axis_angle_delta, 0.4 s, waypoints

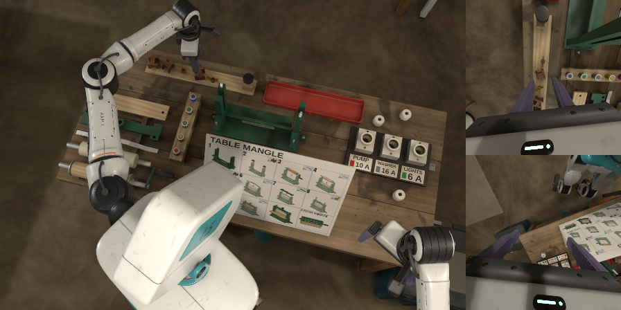R 393 -310 1150, 0 0 -100, 0 100 0, 128. L 528 495 909, 1 -2 -100, -75 -66 1, 46. Base. Camera 94 -146 2214, 21 24 -95, 70 -71 -3

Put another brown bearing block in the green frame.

right position: 0.0 0.0 0.0
left position: -0.4 2.1 -4.5; rotation: 0.05 -0.06 1.00 5.4
base: 0.0 0.0 0.0
